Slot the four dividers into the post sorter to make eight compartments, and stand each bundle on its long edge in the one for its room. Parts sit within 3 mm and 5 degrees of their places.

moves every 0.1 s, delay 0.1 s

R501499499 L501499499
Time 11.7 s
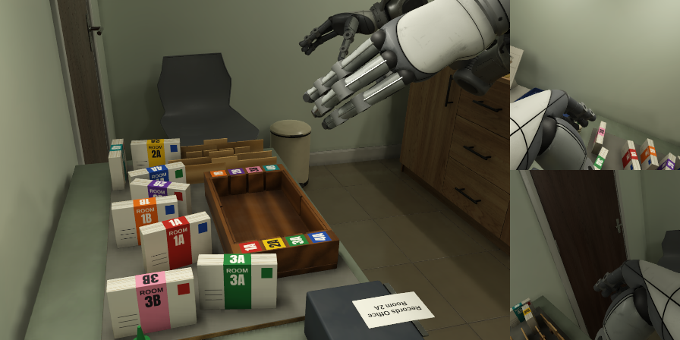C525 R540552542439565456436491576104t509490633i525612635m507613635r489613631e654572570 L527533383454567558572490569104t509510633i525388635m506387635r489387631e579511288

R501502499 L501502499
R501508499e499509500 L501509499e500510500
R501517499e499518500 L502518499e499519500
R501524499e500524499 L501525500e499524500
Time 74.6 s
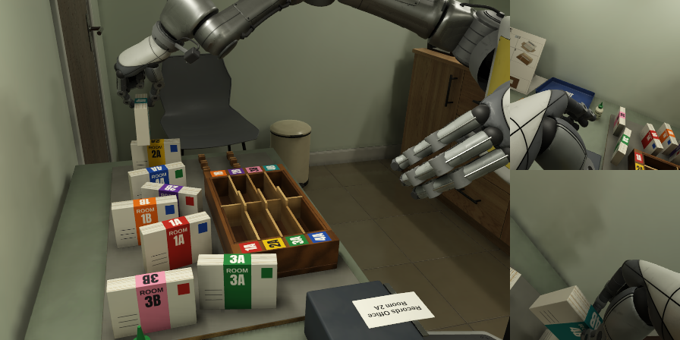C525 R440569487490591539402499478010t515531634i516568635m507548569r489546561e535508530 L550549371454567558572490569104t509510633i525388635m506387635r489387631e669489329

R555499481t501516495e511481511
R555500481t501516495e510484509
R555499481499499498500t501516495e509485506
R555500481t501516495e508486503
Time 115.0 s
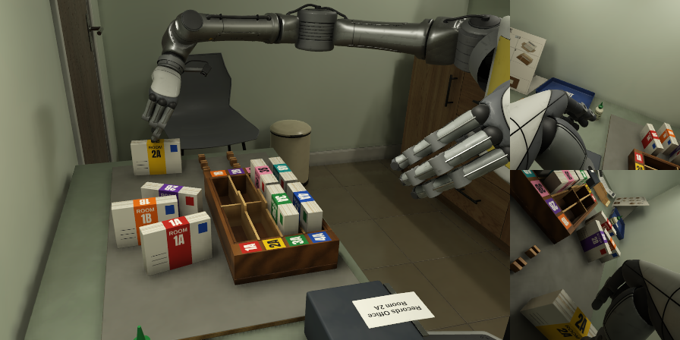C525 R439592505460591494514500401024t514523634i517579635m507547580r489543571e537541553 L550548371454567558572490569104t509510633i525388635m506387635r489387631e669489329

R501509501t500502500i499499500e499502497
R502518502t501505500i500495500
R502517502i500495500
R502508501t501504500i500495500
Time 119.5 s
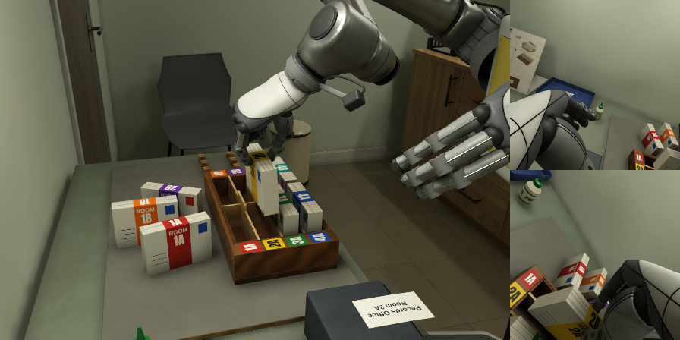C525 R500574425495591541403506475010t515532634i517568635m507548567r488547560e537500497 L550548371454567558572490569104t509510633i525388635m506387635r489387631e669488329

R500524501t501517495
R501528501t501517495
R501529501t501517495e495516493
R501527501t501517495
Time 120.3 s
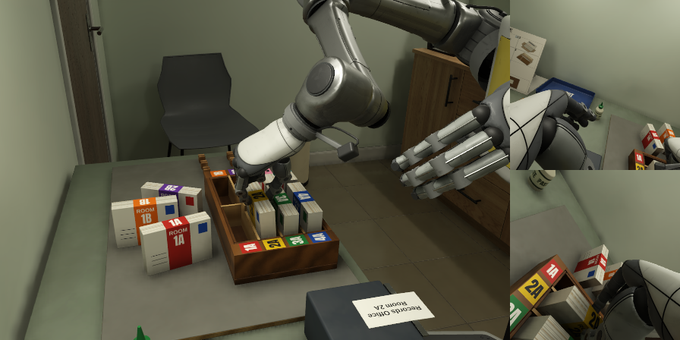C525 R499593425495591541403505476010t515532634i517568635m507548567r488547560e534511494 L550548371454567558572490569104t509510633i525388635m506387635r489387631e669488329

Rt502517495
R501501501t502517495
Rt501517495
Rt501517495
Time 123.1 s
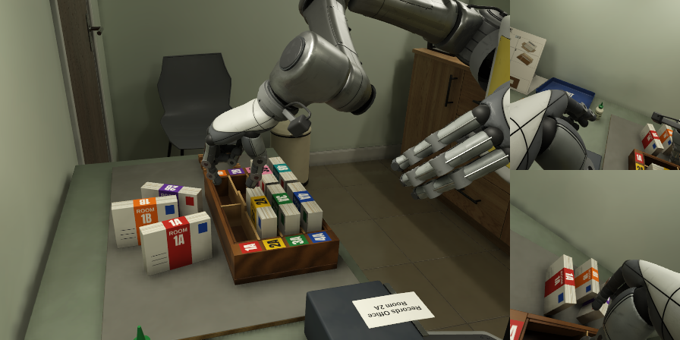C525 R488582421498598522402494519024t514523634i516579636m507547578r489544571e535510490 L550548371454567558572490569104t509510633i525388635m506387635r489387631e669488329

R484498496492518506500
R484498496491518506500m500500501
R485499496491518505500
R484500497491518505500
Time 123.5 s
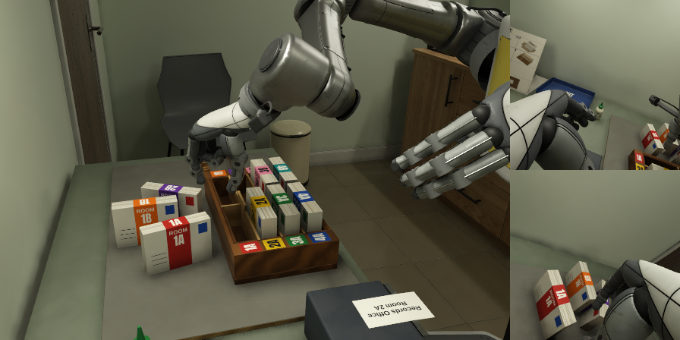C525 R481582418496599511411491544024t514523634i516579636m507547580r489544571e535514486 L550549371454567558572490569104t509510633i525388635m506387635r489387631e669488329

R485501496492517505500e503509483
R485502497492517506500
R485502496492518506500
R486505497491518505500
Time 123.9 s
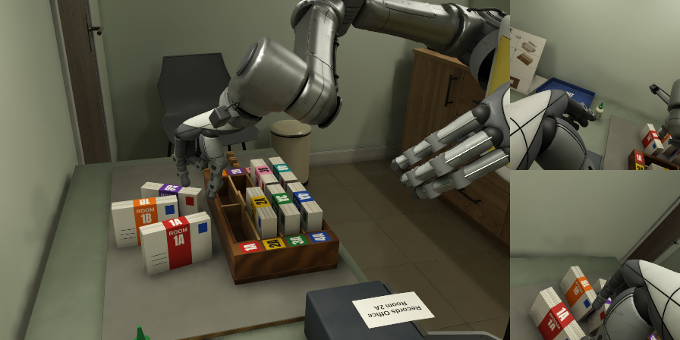C525 R474583416490600501426492566024t514523634i516579636m507547580r489544571e535518480 L550549371454567558572490569104t509510633i525388635m506387635r489387631e669488329

R486507497491517505500
R488510497492517505500
R490512497492516505500
R493514498493513504500
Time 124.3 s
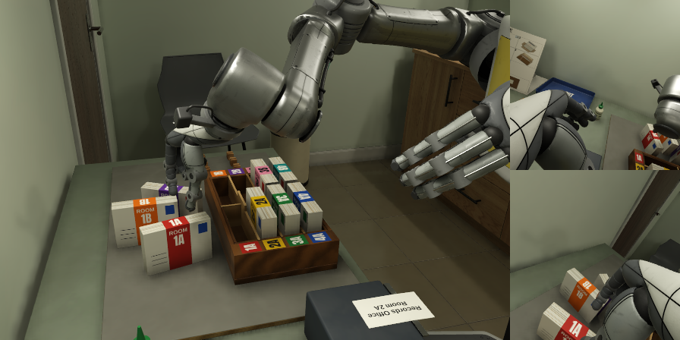C525 R468587414483598492445497583024t514523634i516579636m507547580r489544571e536525474 L550548371454567558572490569104t509510633i525388635m506387635r489387631e669488329

R495516500496509503500
R498512501498505502500
R500506501
hold
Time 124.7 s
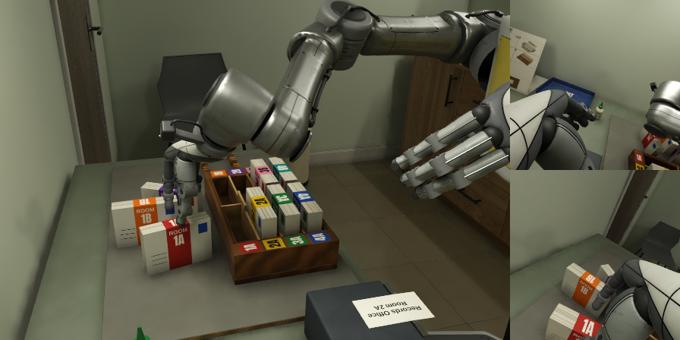C525 R465592413479597489455500589024t514523634i516579636m507547580r489544571e537531470 L550549371454567558572490569104t509510633i525388635m506387635r489387631e669488329

hold
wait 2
R501509501t500502500i500496500
R501517502t501505500i500494500
R502516501i500493500
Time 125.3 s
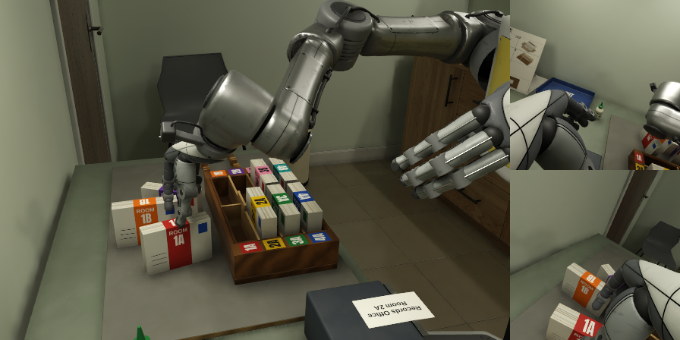C525 R465594413479597489455500589023t514523634i516578636m507547580r489544571e537532470 L550548371454567558572490569104t509510633i525388635m506387635r489387631e669488329

R502508501t501504500i500493500
Rt500504500i500493500
Rt501504500i501493499
Rt501504500
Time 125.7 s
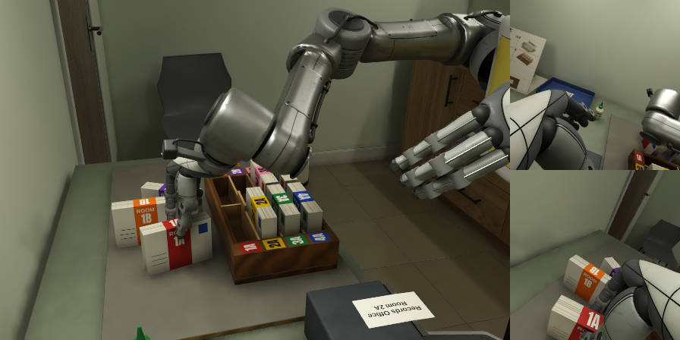C525 R466599413479597489455500589013t515529634i516570636m507547580r489544571e537535470 L550549371454567558572490569104t509510633i525388635m506387635r489387631e669488329

Rt500505499i501493498
Rt501512497i502487496m500500497r500500497
Rt502518495i503482494
Rt501517495m500500496r500500497
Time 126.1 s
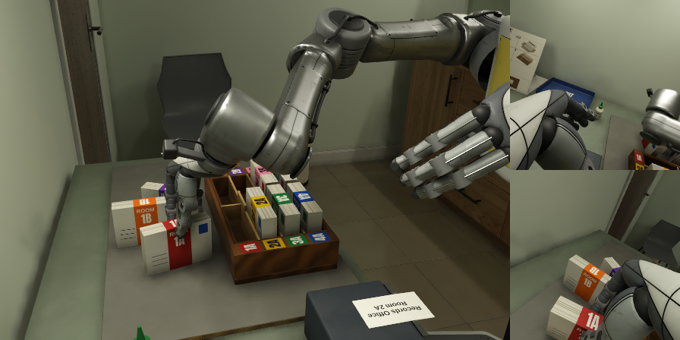C525 R466598413479597489455500589011t515530634i517568636m507547579r489544570e537535470 L550548371454567558572490569104t509510633i525388635m506387635r489387631e669488329

R501497502t501518495i502482494m500500497r500500497
R501488502500499500500t502517495m500500497r500500497e501492498
R501479502500497500500t502517495m500500497r500500497e500485501
R502472502500491500500t502517495m500500497r500501497
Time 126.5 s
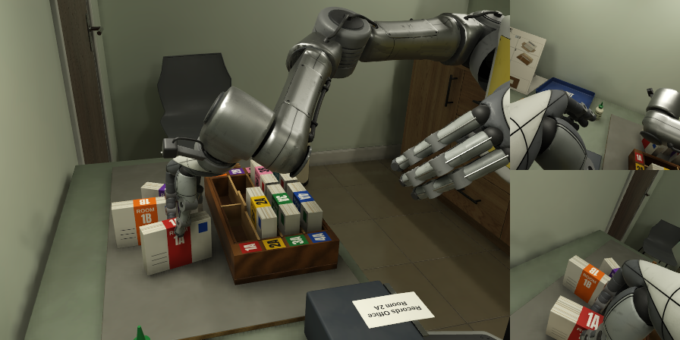C525 R465597413479597489455500589010t515530634i517567635m507547575r489544566e537534470 L550549371454567558572490569104t509510633i525388635m506387635r489387631e669488329

R503470502500486499500t502517495m500500497r500501497
R503471503500483499500t502517495m500500497r500501497
R503474503499482499500t502518495m500500497r500501498
R504476503499481499500t502518495m500500497
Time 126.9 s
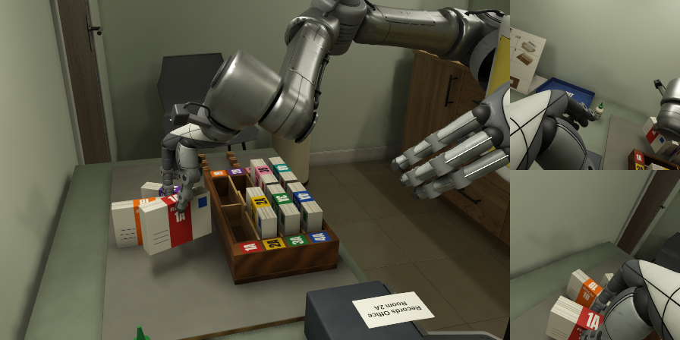C525 R466586414481597486440500580011t515530634i517567635m507547571r489545562e535525478 L550548371454567558572490569104t509510633i525388635m506387635r489387631e669488329

R505476504499481499500t502517495m500501498r500502499e496481525
R507477504500481499500t502517495e498482525
R508477505500481499500t502518495m500501499e499483526
R510478506499481499500t502518495
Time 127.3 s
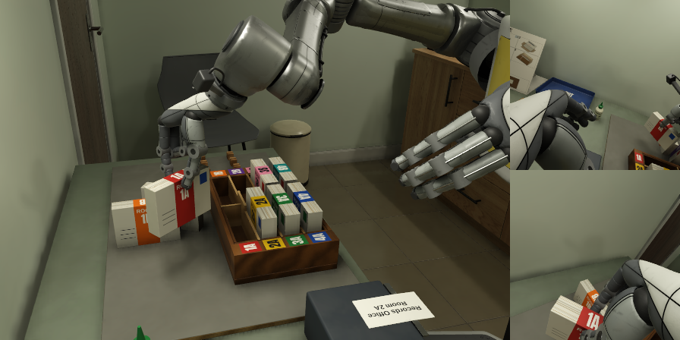C525 R468577414487597481421501561011t515530634i517567635m507548568r489547560e533517489 L550549371454567558572490569104t509510633i525388635m506387635r489387631e669488329

R511479506499482499500t502517495
R513480507499482498500t502517495
R515483507499481498500t502518495
R518486508499481499500t502518495
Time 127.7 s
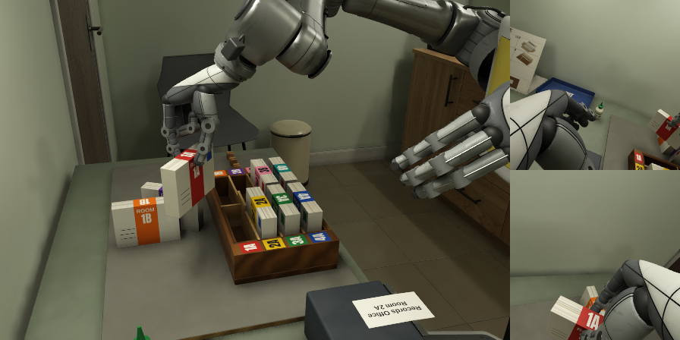C525 R472568416494597478408503538011t515530634i517567635m507549568r489547560e533511501 L550548371454567558572490569104t509510633i525388635m506387635r489387631e669489329

R519489509499481499500t502518495
R520492510500481499500t502517495e502495528
R520496510500482498500t502517495
R521501510499482498500t502518495
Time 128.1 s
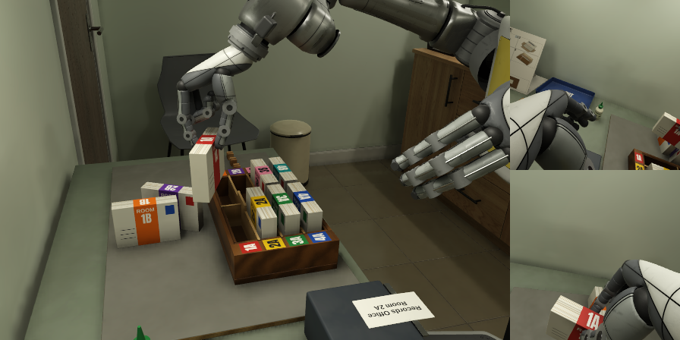C525 R480564419501597477401504512011t515530634i517567635m507549568r489547560e533509514 L550548371454567558572490569104t509510633i525388635m506387635r489387631e669489329

R520506509499482498500t502518495
R517512508499482499500t502518495
R513517506500484499500t502518495
R508519504500489499500t502518495
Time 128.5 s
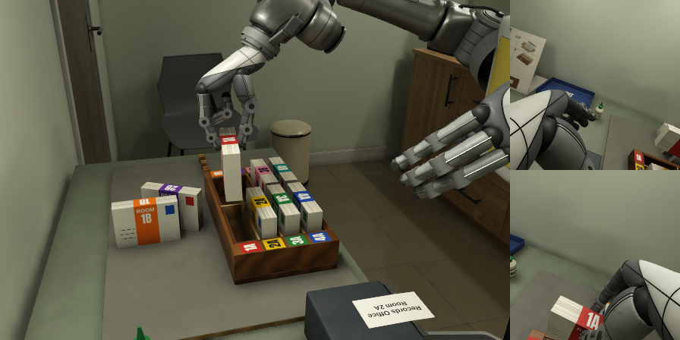C525 R488567422509597478401505486011t515530634i516567635m507549568r489547560e533511525 L550548371454567558572490569104t509510633i525388635m506387635r489387631e669489329

R504517502500494499500t502518495
R502511501t502518495
R501504501499499500500t502518495
Rt502518495
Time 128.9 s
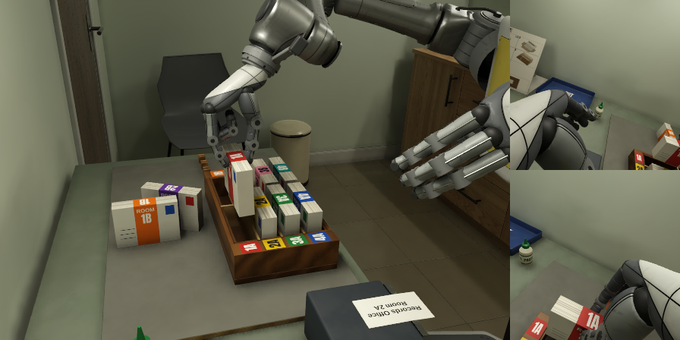C525 R490574423512597479403507475011t515530634i516567635m507549568r489547560e532516527 L550549371454567558572490569104t509510633i525388635m506387635r489387631e669489329

Rt502518495
R501500501t502518495
R500507501500501499500t502518495e499501496
R500516500501501498500t502518495
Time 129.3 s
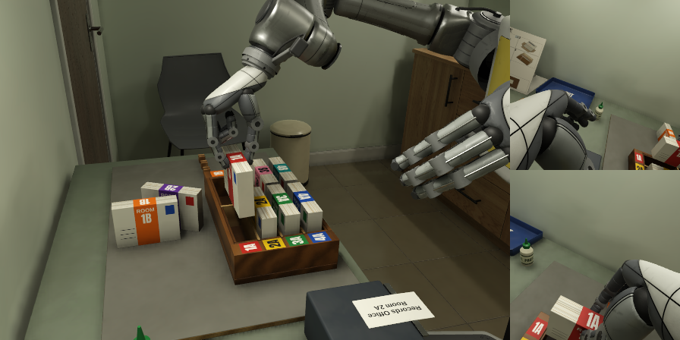C525 R490574423512597478403506475011t515530634i516567635m507549568r489547560e532516528 L550548371454567558572490569104t509510633i525388635m506387635r489387631e669489329

R500524500t502518495
R500529501500501499500t502518495
R501529502t502518495
R501527502t502518495
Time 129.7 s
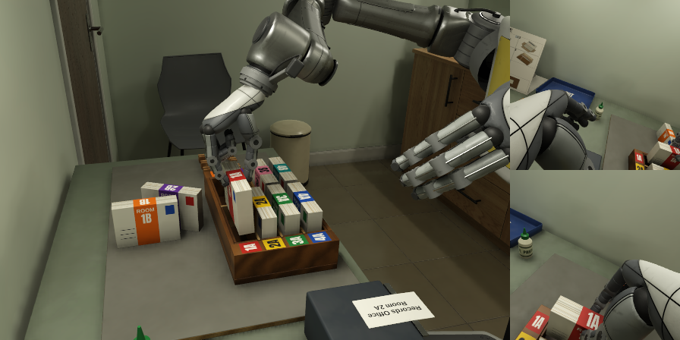C525 R489583423514597479403509476011t515530634i516567635m507549568r489547560e531521527 L550549371454567558572490569104t509510633i525388635m506387635r489387631e669489329

R501522501t502518495
R501517500t502518495
R502512500t502518495
R502508501t502518495e499504498
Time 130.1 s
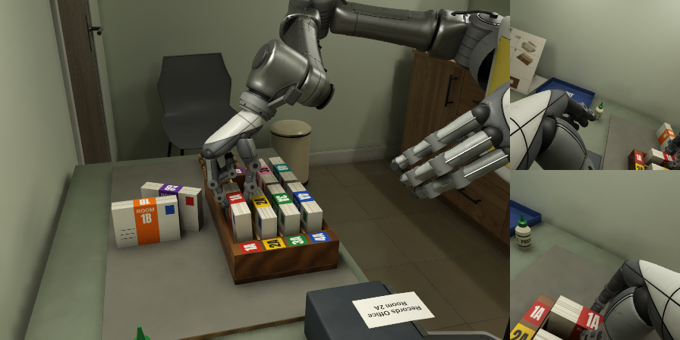C525 R489593423514597479403509476011t515530634i516567635m507549568r489547560e530528526 L550549371454567558572490569104t509510633i525388635m506387635r489387631e669489329

R501504501t502518495
Rt502518495
Rt502517495
Rt502517495
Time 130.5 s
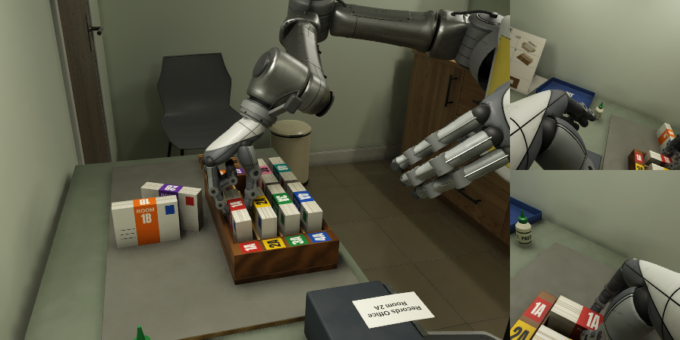C525 R490596423514597479403509476011t515530634i517567635m507549568r489547560e529529526 L550548371454567558572490569104t509510633i525388635m506387635r489387631e669488329

Rt501513496i502487496
Rt500505499i500496499
R500499501t500499500i500501500
hold
R499498501i500501500
R499488501t500499500
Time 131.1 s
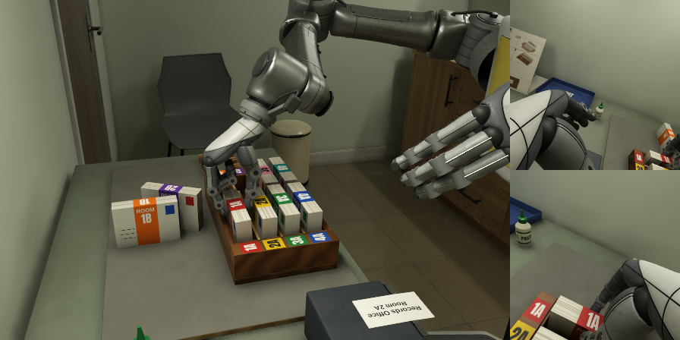C525 R489596423514597479403509476014t515528634i516569636m507549568r489547560e529529526 L550549371454567558572490569104t509510633i525388635m506387635r489387631e669488329

R498477502500498501500t500497500i500503500
R494471505502492504500t499494500i500507500m500499503r500499503
R488474509504486506500t500496500m500499505r500497506
R483480512505483507500t500499500i500504500m500498508r500497507
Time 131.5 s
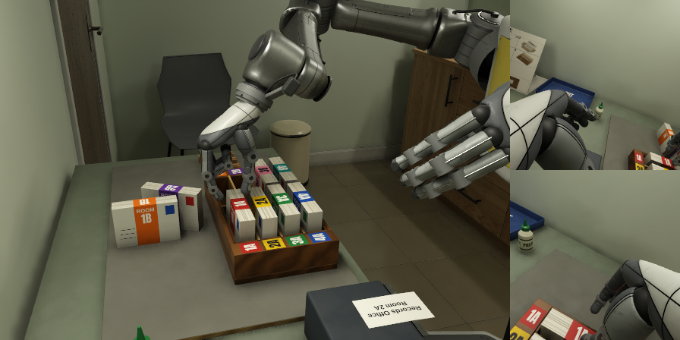C525 R487587424512598482405506470020t514524634i516574636m507548569r489546562e530525527 L550548371454567558572490569104t509510633i525388635m506387635r489387631e669488329

R482487514505482507500t500502500m500499508r500498507
R482492514505482507500m500500506e503492505
R481494514505482507500i500499500r500500503
R481495514505482507500m500500502
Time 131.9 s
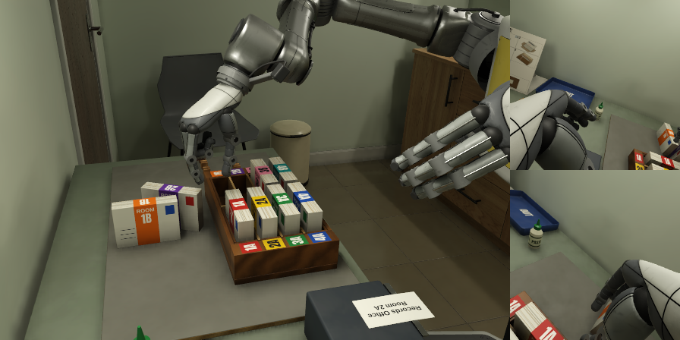C525 R479583430506599491415500447020t514525634i516576636m507547578r489543570e532520530 L550549371454567558572490569104t509510633i525388635m506387635r489387631e669489329

R481497515505481507500r500500501
R481499515505481508500
R481500515505482508500
R481501515505482507500
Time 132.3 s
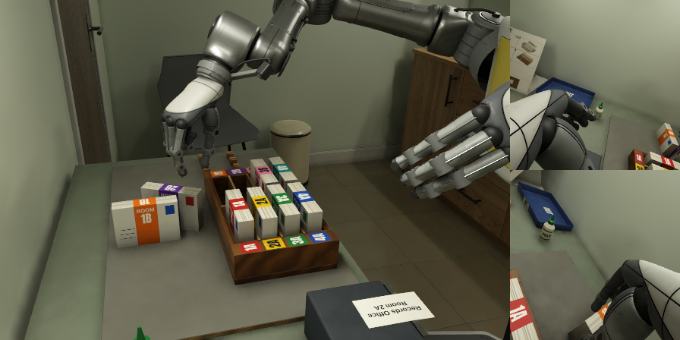C525 R470582436497600499433497426019t514526634i517576636m507546579r489543571e532519532 L550548371454567558572490569104t509510633i525388635m506387635r489387631e669489329

R481502515505482507500
R481504515505482508500
R482506515505482508500
R484510514505482507500
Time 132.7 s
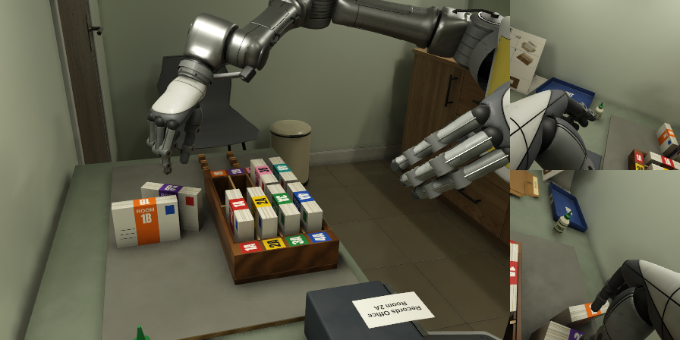C525 R461584442486599504454497411019t514526634i517576636m507546579r489543571e532522532 L550549371454567558572490569104t509510633i525388635m506387635r489387631e669489329

R486514512505484506500e497514496
R490517509504489505500e497513496
R494517505502493503500e498513497
R498511503e498509497
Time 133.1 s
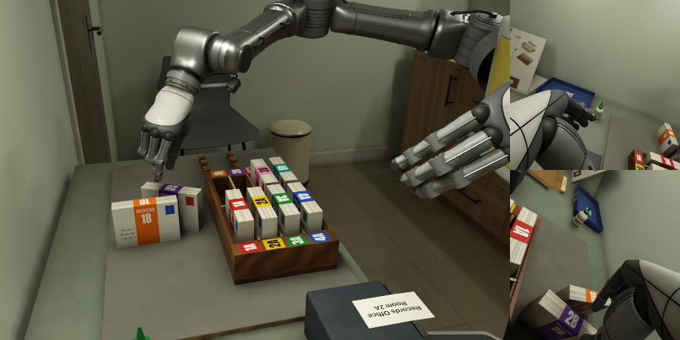C525 R455590446478597506472500404019t514526634i517576636m507546579r489543571e531527531 L550549371454567558572490569104t509510633i525388635m506387635r489387631e669489329

R501504502500499501500
hold
hold
hold
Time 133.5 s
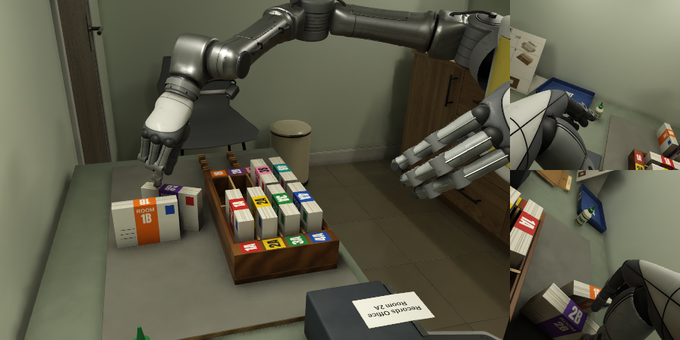C525 R455592446477597506474500403019t514526634i517576636m507546579r489543571e530529532 L550548371454567558572490569104t509510633i525388635m506387635r489387631e669489329

hold
R501507501
R502514501
R502515501
R501511501
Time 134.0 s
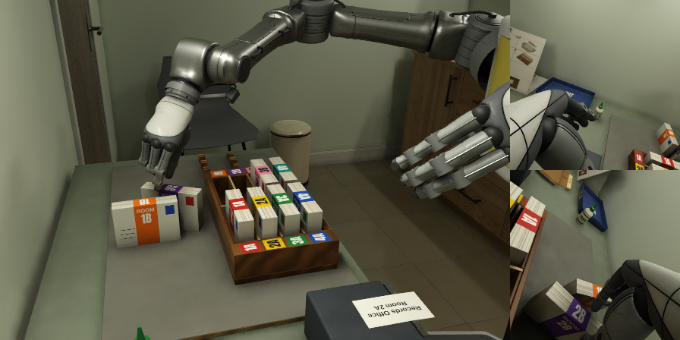C525 R455595446477597506474500403019t514526634i517576636m507546579r489543571e530531532 L550549371454567558572490569104t509510633i525388635m506387635r489387631e669489329

hold
hold
hold
hold
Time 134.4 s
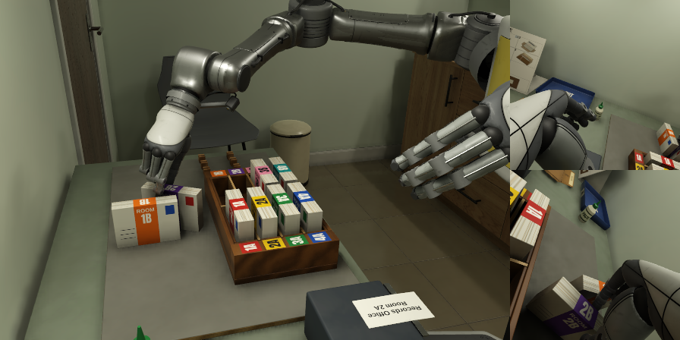C525 R455598446477597506474500403019t514526634i517576636m507546579r489543571e530533531 L550549371454567558572490569104t509510633i525388635m506387635r489387631e669489329

Rt500502500i499497500
R501499501500501500500t501505500i500494500
Ri500493500
Rt501504500i501493499
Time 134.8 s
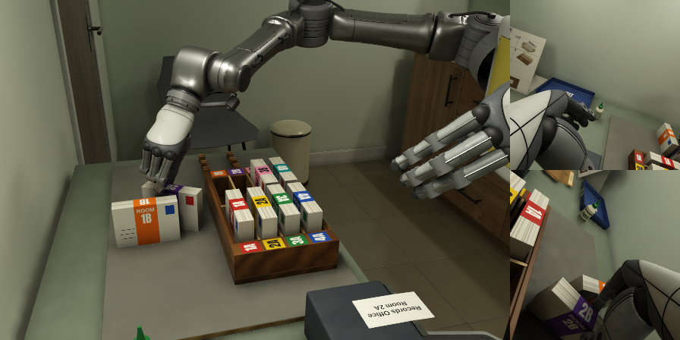C525 R455598446477597506473500404014t515529634i516572636m507546579r489543571e530533531 L550549371454567558572490569104t509510633i525388635m506387635r489387631e669489329

Rt500504500
Rt500504499i500494499
R501499500t501510497i501489497m500501498r500500497
Rt501516495i502483494m500500496
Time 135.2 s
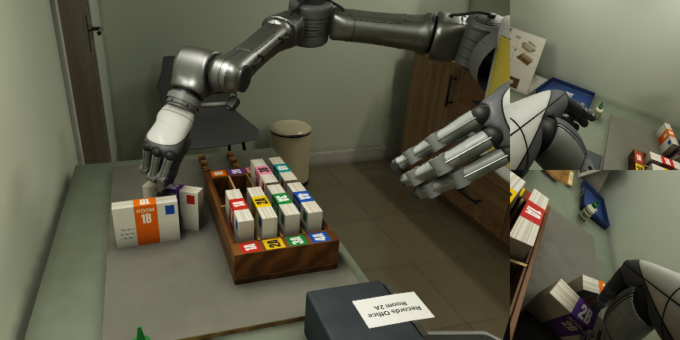C525 R455598446477597506473500404011t515530634i516569636m507547579r489543571e530533531 L550549371454567558572490569104t509510633i525388635m506387635r489387631e669489329

R501499499t501517495i503483494r500500497
R501497498t502518495i503483494m500500497r500500497
R501489498t502518495i503483495m500500497r500500497
R501478500500502500500t501518495m500500497r500500497
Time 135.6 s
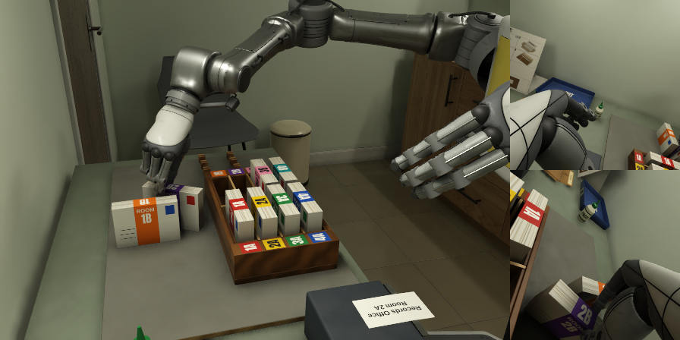C525 R455598445477597506473500404010t515531634i517567635m507547575r489543567e530533531 L550549371454567558572490569104t509510633i525388635m506387635r489387631e669489329

R503467502500508500500t501518495m500500497r500501497e503477500
R505461502500513499500t501517495m500500497r500501497e505470500
R507461503500516499500t501517495m500500497r500501497
R509464504500518498500t501518495m500500497
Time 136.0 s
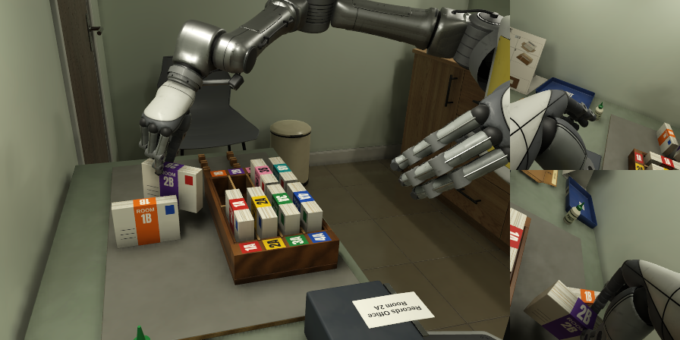C525 R456584446479597509462500408010t515531634i517567636m507547571r489544563e531524531 L550548371454567558572490569104t509510633i525388635m506387635r489387631e669489329

R513467505500519498500t501517495m500501498r500501498
R516469506500519499500t501517495m500501498
R520472508501519499500t502517495r500502499
R524475509501519498500t502517495e510475504
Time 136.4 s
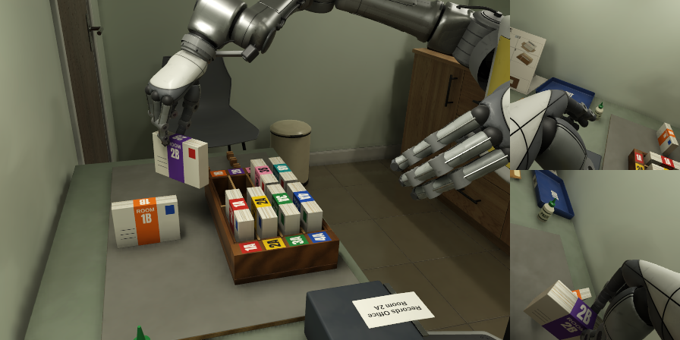C525 R461572448484598514438501421011t515531634i517568636m507548568r489546560e534513533 L550549371454567558572490569104t509510633i525388635m506387635r489387631e669489329

R527480510500518498500t502517495e511476506
R529485512500518498500t502517495
R531490513500519498500t502517495
R532494513500519498500t502517495
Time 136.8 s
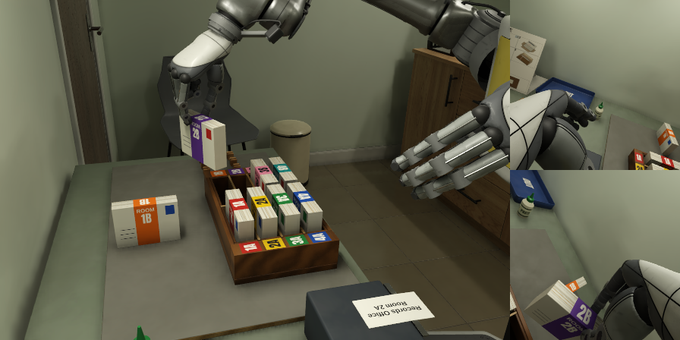C525 R473564452490598518420503440011t515531634i517568636m507548568r489547560e539503536 L550549371454567558572490569104t509510633i525388635m506387635r489387631e669489329

R532498512501519498500t502517495
R531503513501518498500t502517495
R529512511501517498500t502517495e503494500
R524520510500515498500t502517495e500499498
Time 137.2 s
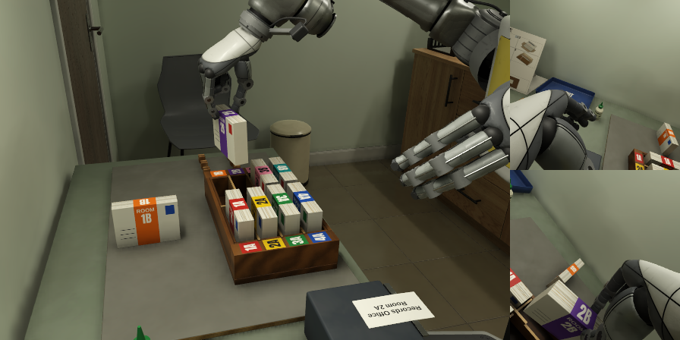C525 R485564457497598520407504463011t515531634i517568636m507548568r489547560e542498539 L550549371454567558572490569104t509510633i525388635m506387635r489387631e669489329

R516522506500510498500
R508519503500505499500
R503511502
hold
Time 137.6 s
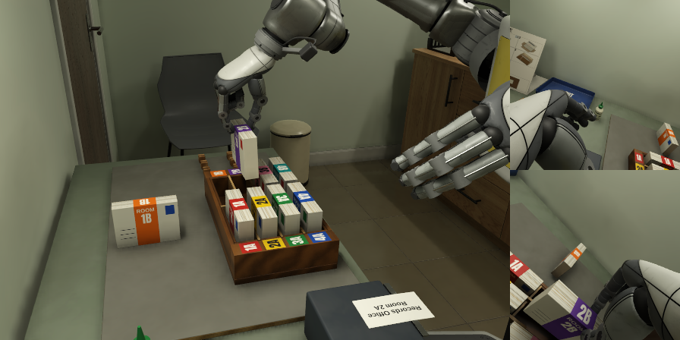C525 R491573459501598520403506475011t515531634i517568636m507548568r489547560e542499539 L550549371454567558572490569104t509510633i525388635m506387635r489387631e669489329

R501499501
hold
R501500501
R500507501501500499500
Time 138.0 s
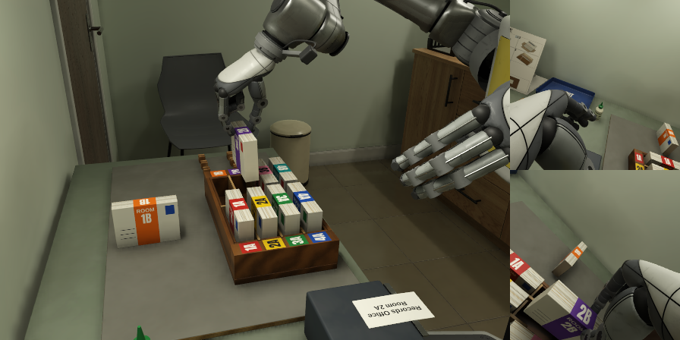C525 R491573459501598520403506475011t515531634i517568636m507548568r489547560e542500539 L550548371454567558572490569104t509510633i525388635m506387635r489387631e669489329

R499516501
R499524500
R500529501
R501529501500500500500e492517497
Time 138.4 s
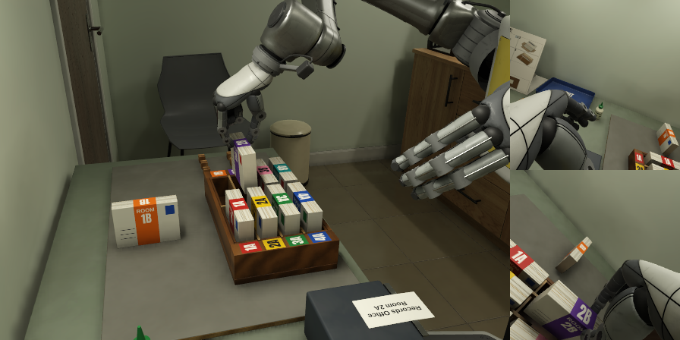C525 R490581459502598521403507475011t515531634i517568636m507548568r489547560e540503538 L550549371454567558572490569104t509510633i525388635m506387635r489387631e669489329

R502528501e492517496
R502522501e494513497
R502517501
R501512501
